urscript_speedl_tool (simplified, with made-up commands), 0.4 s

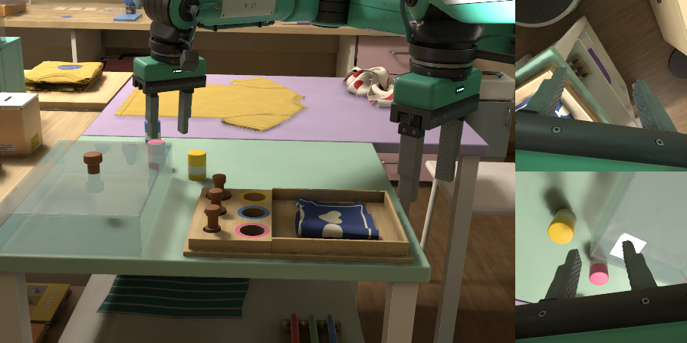R -144 327 1072, -7 99 8, -82 -1 -57, 46. L 195 264 691, 0 100 0, -67 0 -74, 74. Base. Camera 424, 1 35 94, 100 -2 0

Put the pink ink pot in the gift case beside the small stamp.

right: speedl(in_tool([-0.161, -0.039, 0.045, 0.05, 0.21, 0.20]), a=5)
right: rq_move(148)
left: speedl(in_tool([-0.001, -0.001, 0.000, 0.00, 0.00, 0.00]), a=5)
left: rq_move(84)
set_base([0.000, 0.000, 0.000])
